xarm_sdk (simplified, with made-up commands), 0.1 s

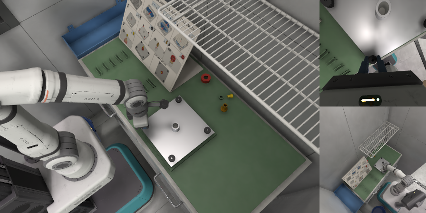R 361 -87 70, 0 1 -100, -50 -87 -1, 23. Base. Camera 262 -434 868, 21 41 -89, 80 -60 -9
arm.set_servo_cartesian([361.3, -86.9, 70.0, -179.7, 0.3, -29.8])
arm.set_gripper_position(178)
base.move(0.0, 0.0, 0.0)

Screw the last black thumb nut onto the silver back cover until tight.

arm.set_servo_cartesian([361.3, -86.8, 70.8, -179.7, 0.1, -29.8])
arm.set_gripper_position(0)
